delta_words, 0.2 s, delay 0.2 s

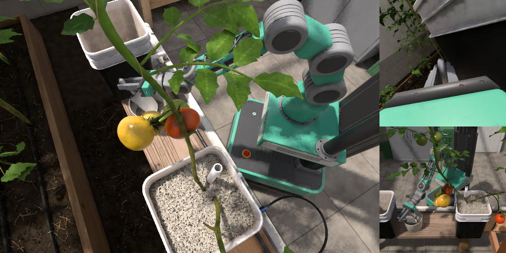R -256 705 516, -95 28 14, 21 24 95, 22. Camera 886, 2 91 42, 100 -3 0

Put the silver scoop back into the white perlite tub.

R right 3 down 28 near 2 tipnear 1 tipright 1 open 24
